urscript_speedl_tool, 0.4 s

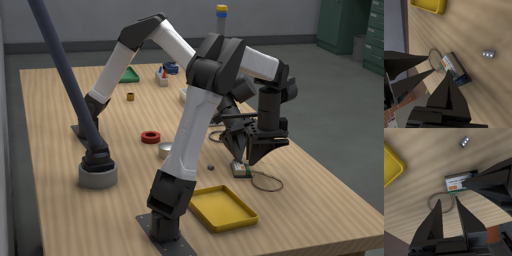R 182 619 1322, 4 100 1, -7 -1 100, 33. L 154 639 1366, 43 69 -59, -36 73 59, 0. Camera 1528, 2 38 93, 100 -4 0

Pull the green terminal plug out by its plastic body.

speedl(in_tool([-0.002, 0.018, 0.023, 0.00, 0.02, 0.01]), a=5) # right
rq_move(141) # right
speedl(in_tool([-0.002, 0.006, 0.010, 0.02, 0.00, 0.01]), a=5) # left
rq_move(255) # left
